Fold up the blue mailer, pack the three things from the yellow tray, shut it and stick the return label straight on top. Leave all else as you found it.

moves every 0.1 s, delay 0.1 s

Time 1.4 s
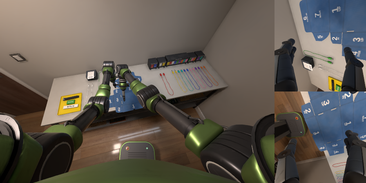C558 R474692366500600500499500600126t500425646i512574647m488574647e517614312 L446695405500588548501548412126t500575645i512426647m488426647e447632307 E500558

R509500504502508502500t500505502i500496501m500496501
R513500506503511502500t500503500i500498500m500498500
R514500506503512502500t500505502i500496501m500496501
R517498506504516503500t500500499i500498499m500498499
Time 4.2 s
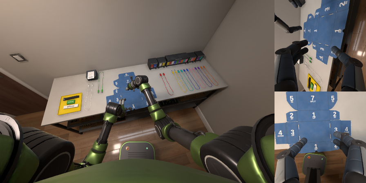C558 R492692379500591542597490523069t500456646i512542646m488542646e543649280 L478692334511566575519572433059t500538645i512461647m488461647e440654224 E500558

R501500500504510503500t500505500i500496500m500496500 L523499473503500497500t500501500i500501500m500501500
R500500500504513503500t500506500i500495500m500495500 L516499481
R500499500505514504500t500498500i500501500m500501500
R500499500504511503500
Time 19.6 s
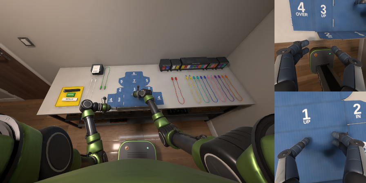C558 R504719379504587548600494502060t500462645i512538646m488539645e548653273 L445704332524593527597476496059t500539646i512462647m488462647e450657240 E500558

L502547515490498499500
Rm500499503 L503530523
L500506531
Rt500498502 L502489536
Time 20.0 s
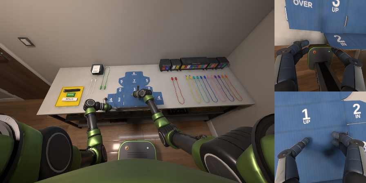C558 R504719378505587548600494502060t500462645i512538646m488539646e548653273 L445717336525595518597474501059t500539646i512462647m488462647e447657247 E500558

Rm500499503 L508485537
L518486534t500500499
Rt500497501 L527489528
L534493519
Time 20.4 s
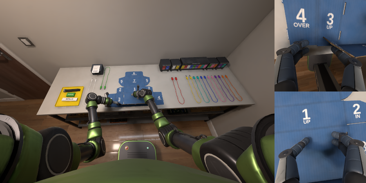C558 R504719378505587548600494502059t500462646i512538646m488539647e548653273 L447712348525595518597475501058t500538646i512462647m488462647e444656257 E500558

L538497511t500502500
L539502501t500503500
L537506492
Rt500497500m500499502 L531510485t500503500
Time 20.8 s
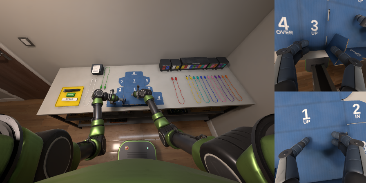C558 R504719378505588548600494502059t500462646i512538646m488538647e548653273 L462711352525595518597475501058t500538645i512462647m488462647e446656257 E500558

L524511483t500503501
Rt500497500m500499502 L514508487
Rt500497501
L502502500
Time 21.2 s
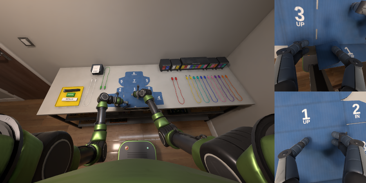C558 R504719379505587548600493502060t500461645i512538646m488538647e548653273 L469713347525595518597475501061t500540646i512462647m488462647e447657252 E500558

hold
Lt500499500
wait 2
Rm500500502
L500502503t500499500
hold
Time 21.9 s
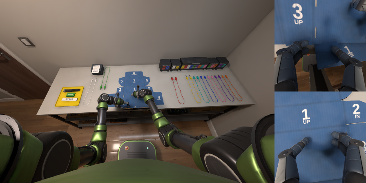C558 R504719378505587548600493502060t500461646i512538646m488538647e548653273 L469714346525595518597474501061t500540646i512462647m488462647e447657251 E500558

Lt500498499
hold
Rt500496500
hold
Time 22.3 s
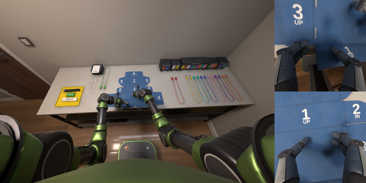C558 R504719378505587548600493502060t500461646i512538646m488538647e548653273 L469714346525595518597474501059t500538645i512462647m488462647e447657251 E500558

L500490499
Rm500501502 L498469495t500500501
R502517499t500497501 L494459501501500501500
L490464516504500502500t500501501
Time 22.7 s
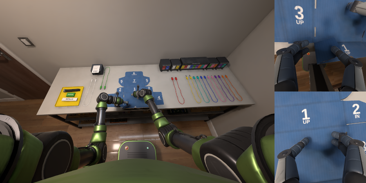C558 R504719378505587548600493502060t500461645i512538646m488538646e548653273 L469705345525595519597475501059t500538646i512462647m488462647e447657250 E500558

L487478535508500502500
L485490550511500503500
L483498559513499503500
L483501562513499504500
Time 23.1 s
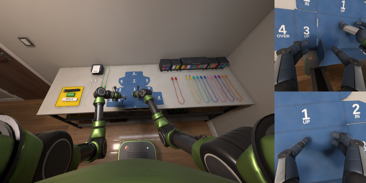C558 R504719378505587548600493502060t500461645i512538646m488538646e548653273 L464699358522593528597477498059t500539646i512462647m488462647e446657256 E500558

Rt500497501 L483501562514499504500
Rm500502502 L483501562514499504500
L483505559513498503500
L484512553512498503500
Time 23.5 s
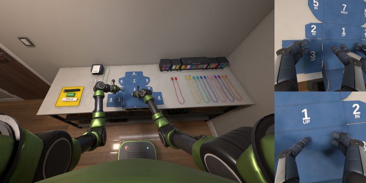C558 R504719378505587548600493502060t500461645i512538646m488538646e548653273 L457699380518588544598482496059t500539646i512462647m488462647e444654270 E500558

L486526540511499503500
L489542525509500502500
L494548513507500501500
L500542505
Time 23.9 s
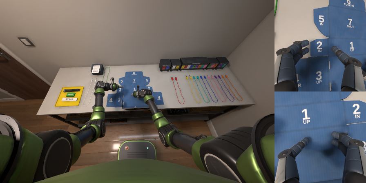C558 R504719378505587548600493502060t500461645i512538646m488538646e548653273 L452709393515582555599485495059t500539646i512462647m488462647e442651280 E500558

L505528502
L508515501
L510505502
Rt500496501 L512504501
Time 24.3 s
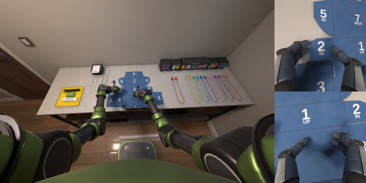C558 R504719378505587548600493502060t500461645i512538646m488538646e548653273 L454718394514581557599486495060t500539646i512462647m488461646e441650283 E500558

L511500501
L508494501
L505489501
Rt500496501 L505485501m500506500
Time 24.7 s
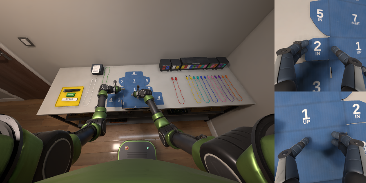C558 R504719378505587548600493502060t500461645i512538646m488538646e548653273 L456716394514581557599486495062t500539646i512462647m488457647e443650282 E500558

Rt500496502 L507483501m500507500
L510481501m500508500
L512480502m500510499
Rt500495501 L515481502m500512499
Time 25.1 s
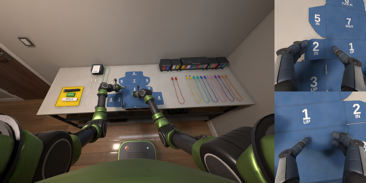C558 R504719378504587548600494502059t500462646i512538646m488538646e549653273 L458710394514581557599486495063t500539646i512462647m488455647e443651280 E500558

L516481502m500513499
L515481502m500514499
L502489501m500515499
L481505500m500513499
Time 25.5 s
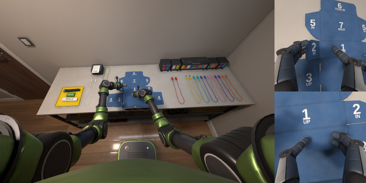C558 R504719378504587548600494502060t500461646i512538646m488538646e548653273 L463702395514581557599487495060t500539646i512462647m488461647e445651279 E500558

Rt500495500 L468524499
L467540500m500496500
Rm500503503 L477540500m500492501
L488526501
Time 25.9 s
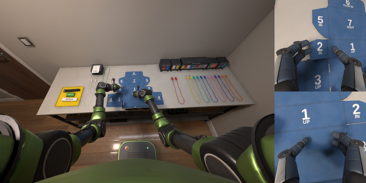C558 R504719378505587548600494502060t500460646i512538646m488537646e548653273 L453711394515581557599486495056t500539646i512462647m488469646e442651280 E500558

Rm500504503 L504510501
L520501502m500498500
L532493502
Rt500496501 L535485502
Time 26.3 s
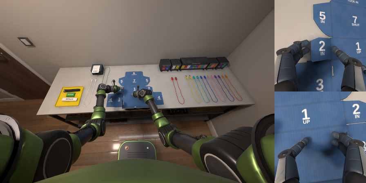C558 R504719378505587548600493502060t500461645i512538646m488537646e548653273 L455715394515581557599486495059t500539646i512462647m488463647e442650282 E500558

L536480503
L540482503i500508501
L544490503i500512501m500506500
L547500502i500515501m500509500
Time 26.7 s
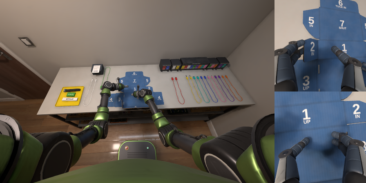C558 R505719379505587548600493502059t500462646i512538646m488539647e549653274 L467707395513581558599487496066t500539646i512454646m488457647e446651280 E500558

Rt500494501 L541505504i500511500m500503500
Rm500503502 L535511503
L528517503i500499500
Rt500495500m500504502 L524521502i500496500m500502500
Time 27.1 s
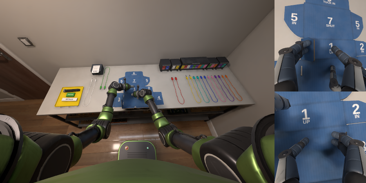C558 R504719378505587548600493502060t500461646i512538646m488537647e548653273 L481709395514581557599486495058t500539646i512467647m488461647e449651280 E500558

L517519502i500495500
L509513501m500503500
Rm500505502
Rt500496501 Lm500502499
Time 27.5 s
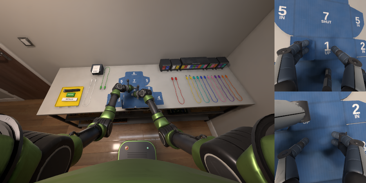C558 R504719378505587548600493502060t500460645i512538646m488537646e548653273 L486715395514581557599486495060t500539646i512462647m488462647e451650282 E500558

Lm500502499
hold
Rm500505502
L495491501499500500500m500499500
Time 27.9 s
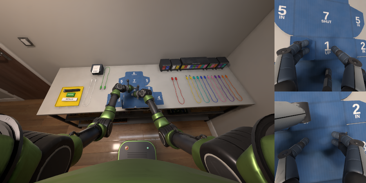C558 R504719378505587548600493502060t500461645i512538646m488538646e548653273 L486715395514581557599486495059t500539646i512462647m488464646e451650282 E500558

L483473500497500500500
L470459497494500500500
L461456492491500500500
L456464486490500499500
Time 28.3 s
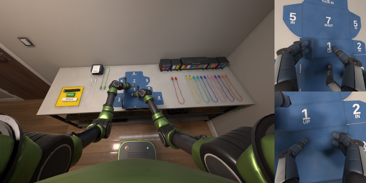C558 R504719378505587548600494502060t500461645i512538646m488538646e548653273 L477703394515584552599485496059t500539646i512462647m488463646e449651280 E500558

L451476480490499499500m500499501
L448488476490499500500
L446497472490500500500
Rm500505503 L447505471490500500500
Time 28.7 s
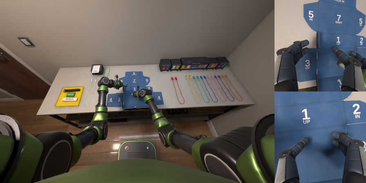C558 R504719378505587548600494502060t500461645i512538646m488538646e548653273 L462696386515589543599484498060t500539646i512462647m488462647e445652278 E500558

L449512470490500500500
L453521471491500500500
Rm500506503 L458530472492500500500
L462537473493500500500
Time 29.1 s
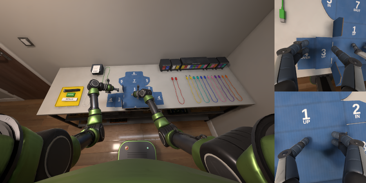C558 R504719378505587548600493502060t500461645i512538646m488538646e548653273 L444701375516593533599483499060t500539646i512462647m488462647e441653274 E500558

L464540473494500500500
L473539478495500500500
L486534487
L500524495498500501500
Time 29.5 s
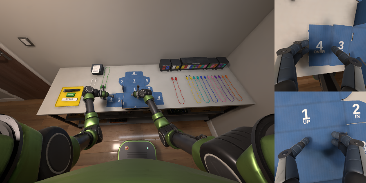C558 R504719378505587548600493502060t500461645i512538646m488538647e548653273 L432716365517595527598483501060t500539646i512462647m488462647e437653271 E500558

Rt500494501 L508513500
L513504501
L515503501
Rm500506502 L513500502
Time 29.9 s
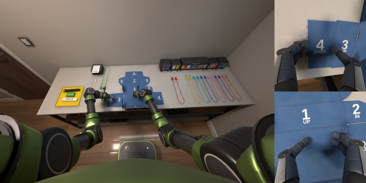C558 R504719379505587548600493502060t500461645i512538646m488538647e548653273 L435718364515595526599484501061t500539646i512462647m488460647e438653271 E500558

L510494502
L507488502m500505500
L506482502m500508500
L508479502m500511499
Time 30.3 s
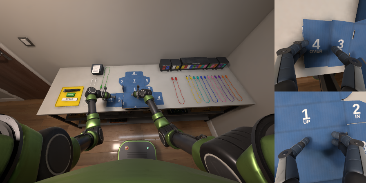C558 R504719378505587548600493502059t500462646i512538646m488538647e549653273 L437714364515595526599484501064t500539646i512462647m488454647e440654269 E500558

L511477503m500513499
L515478503m500515499
Rt500493501 L518479503m500517498
L522482503m500519498
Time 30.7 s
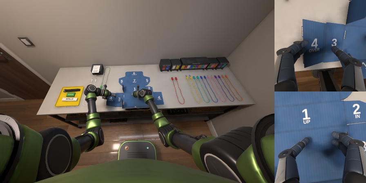C558 R504719379505587548600493502059t500462646i512538646m488539647e549653273 L440707365515595526599484501064t500539646i512462647m488453647e440654269 E500558

L525486503m500520498
L525486503500501497500m500521498
Rm500505502 L521483503500501495500m500523498
R502505499t500492501 L516479505503501496500m500524497
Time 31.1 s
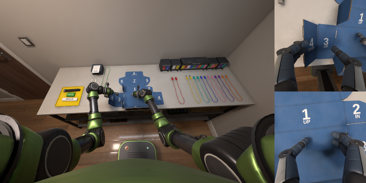C558 R504719379505587549600493502059t500462646i512538646m488538647e549653273 L446700365515595526599484501062t500539646i512462647m488457646e442654268 E500558

R502484499 L512474509507499501500
R502462499 L518475513511498506500m500495501
R501441500m500501500 L533485513510497509500m500487503
R506442492500500501500t500510499i500494500m500491498 L546496512509496510500
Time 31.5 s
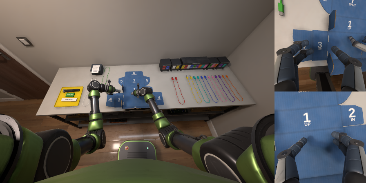C558 R505711376504588547600494502069t500454647i512538646m488543648e549653269 L452692367512593534599487500054t500539646i512462647m488473645e443655263 E500558

R515454484498500502500t500501499i500501500m500500498 L554503513508495510500m500492501
R527473476496499504500t500503499i500501500m500498499 L556508514507495510500
R538489468495497507500t500501500 L555511515506496510500
R545500462494497508500t500503500 L548519513505497509500
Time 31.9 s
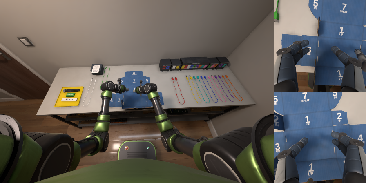C558 R511696371501589545600497503063t500458646i512537647m488539647e551655266 L470694373498591542600500506059t500539646i512462647m488463647e448655263 E500558

R547504458494496509500 L538531508504498506500
R547505457494496508500 L527542504
R547505457493496508500 L519550501
R547506457493497508500 L513549499
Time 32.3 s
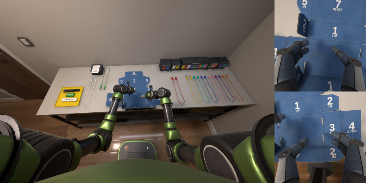C558 R527697356489592538599509508060t500460646i512537646m488539647e557657252 L483705376490588546599507508060t500539646i512462647m488462647e451655265 E500558

R547506458493497508500 L508543499
R547506458493497508500 L504533499
R548506458493496508500 L502526499
R539505465495497507500 L500520498t500501500
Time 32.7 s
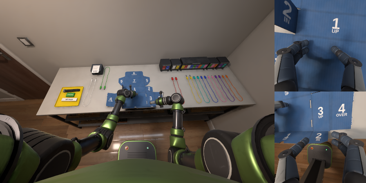C558 R546700340476593529597521512060t500461646i512537646m488538647e557657242 L486719378491588547599506508059t500537645i512462647m488461646e453654268 E500558

R522504480
R508503495 Lm500503501
R501502502498500499500 Lt500504501
L497519497t500505501m500504502
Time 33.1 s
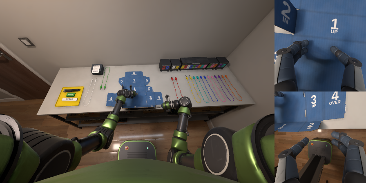C558 R552700335472592526596525513060t500461646i512537646m488538647e556657242 L486719379491587548599506508058t500536645i512462647m488459645e453654270 E500558

Lm500505502
Lt500506501
Lm500506503
Lt500507502
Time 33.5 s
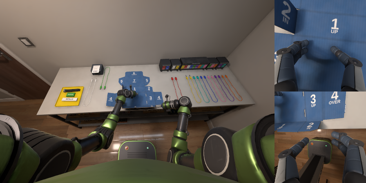C558 R552700335473593525596525512060t500461646i512537646m488538647e556657243 L486719379490587548599506508059t500537645i512462647m488460645e453654270 E500558

R500501504 Lm500506503
R499502506 Lt500507502
Lm500506502
Lt500508501m500507502
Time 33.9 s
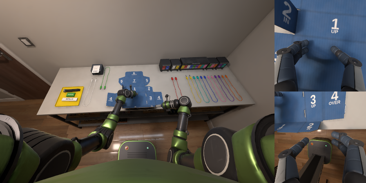C558 R552701336473593525596525512060t500461646i512537646m488538647e556657243 L486719379490587548599507508059t500537645i512462647m488461647e453654270 E500558

R500501503
hold
Lt500508501
R500503503 Lt500509501
R498521507496500500500
R495541512493500500500
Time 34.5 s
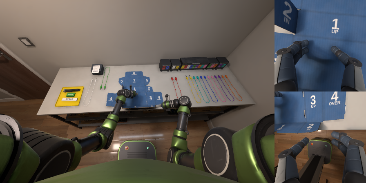C558 R552701337473593525596525512060t500461646i512537646m488538647e556657244 L486719379490587547599507509059t500538645i512462647m488461647e453654270 E500558

R494548518491499500500 Lm500507501
R496540523492499500500 Lt500509501
R496518531
R495498536
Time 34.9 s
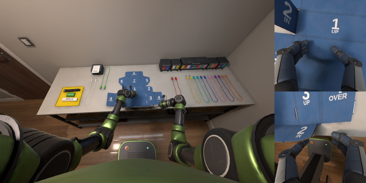C558 R550716342472595516596526511060t500461646i512537646m488538647e559657252 L486719379490587547599507509059t500538645i512462647m488462647e453654269 E500558

R487486537 Lt500510501
R477484533
R467487524
R460492515
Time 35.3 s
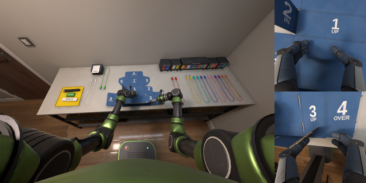C558 R544712354473595515596526511059t500462646i512537646m488538647e561656263 L486719379490587547599507509059t500538645i512462647m488461647e453654269 E500558

R458498503
R459505492 Lt500511501
R466511483t500497499
R474513480
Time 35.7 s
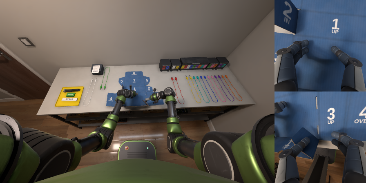C558 R530711354473595515596526511059t500462646i512537646m488538647e559656263 L486719379490587547599507508059t500538645i512462647m488462646e453654269 E500558

R485510485t500497500
R493506493
hold
Lt500511501
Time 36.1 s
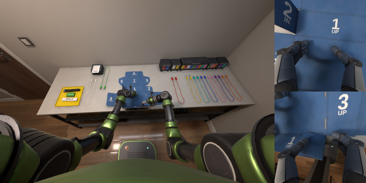C558 R525714349473595516596526510061t500460645i512537646m488538647e558657257 L486719379490587548599507508059t500539645i512462647m488462646e453654270 E500558

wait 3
Rt500501500
R501502501
hold
Rt500501500
hold
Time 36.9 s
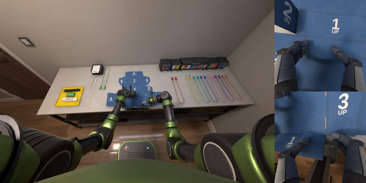C558 R525714348473595516596526510061t500460645i512537646m488538647e558657257 L486719379490587547599507508059t500539645i512462647m488462646e453654269 E500558

Rt500501500
Lt500512501
R501492502t500502500
R502471502499501499500
R504459508501501499500 Lm500506502
R506462521504501498500
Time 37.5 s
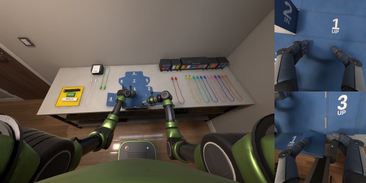C558 R525710348473595515596526510059t500462645i512537646m488538647e558657256 L486719379490587547599507508059t500539645i512462647m488462646e453654269 E500558

R509476537508501498500t500499500
R511489551511501498500
R513498559512501498500
R513501563513501498500
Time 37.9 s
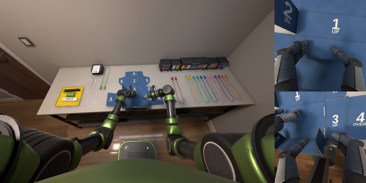C558 R528699362476594526597522511060t500461645i512537646m488538647e558655266 L486719379490587547599507508060t500539646i512462647m488462647e453654269 E500558

R513502564514501498500
R513502563515501498500
R513505559514502497500 Lm500505502
R512513552513502498500
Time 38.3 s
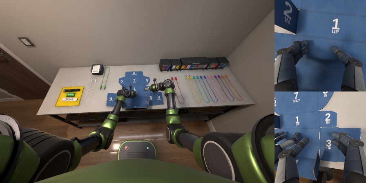C558 R532699381478589540597518513060t500461645i512537646m488538647e559652276 L486719379490587547599507508060t500539646i512462647m488462647e453654269 E500558

R511526541511501498500
R509541527509500499500
R506548515507500500500
R501543506 Lm500504501
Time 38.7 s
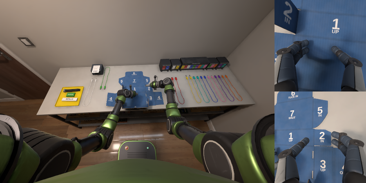C558 R536709397480582553598514515060t500461645i512537646m488538647e560648288 L486719379490587547599507508060t500539646i512462647m488462647e453654269 E500558

R497530502
R493516501
R490507501
R489504500
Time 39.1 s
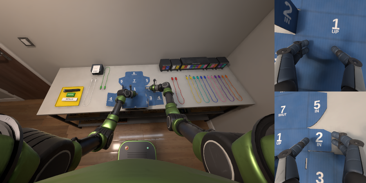C558 R536718398480581555598514515060t500461645i512537646m488539647e560647290 L486719379490588547599506508059t500539646i512462647m488462646e453654269 E500558

R490501500
R493495500m500497500
R495490501
R495485501m500492499
